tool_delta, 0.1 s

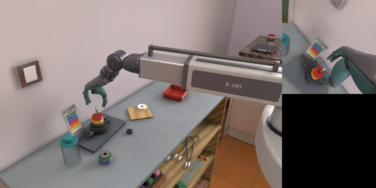R -197 513 852, 1 100 1, -94 0 35, 59, tips 15 10 122, 23 85 123, 6 85 123, -8 32 78, -18 32 70. Base. Camera 1535, 0 48 87, 100 1 0

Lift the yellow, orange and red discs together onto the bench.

R500500533500500500496t500501500i500498500m500499500r500500500l500500501 B500500500
